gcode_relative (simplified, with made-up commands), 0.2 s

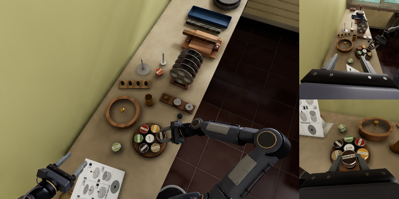R 447 -226 97, 38 70 -61, 88 -48 0, 49. L 480 157 341, 48 -69 -55, -82 -57 1, 71. Base. Camera 205 -86 1138, 40 -16 -90, -49 -87 -6

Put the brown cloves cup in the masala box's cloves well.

T1 G91 G1 X1.7 Y1.9 Z-2.4 A0.0 B0.0 C0.0 S38.8
